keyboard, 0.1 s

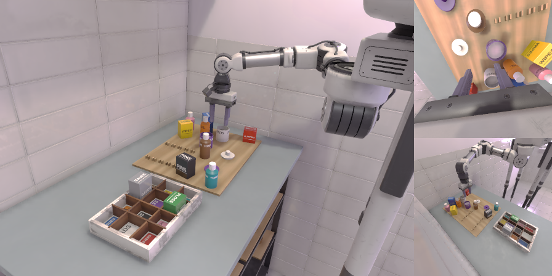R 72 432 1046, 0 100 0, -89 0 46, 50. Base. Camera 562, 2 44 90, 100 -6 0

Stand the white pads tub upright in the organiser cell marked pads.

> d7 f9 w21
